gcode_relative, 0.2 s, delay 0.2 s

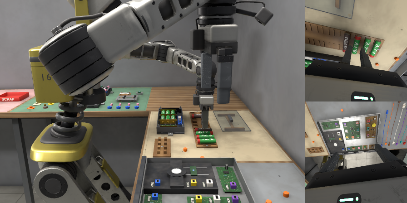R 330 -400 315, 0 0 -100, 0 -100 0, 110. L 437 90 57, -1 0 -100, -13 -99 0, 25. Base. Camera 177 -937 449, 6 96 -27, 100 -7 -3

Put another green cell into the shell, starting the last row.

T2 G91 G1 X0.0 Y0.0 Z0.0 A0.0 B0.0 C0.0 S25.4
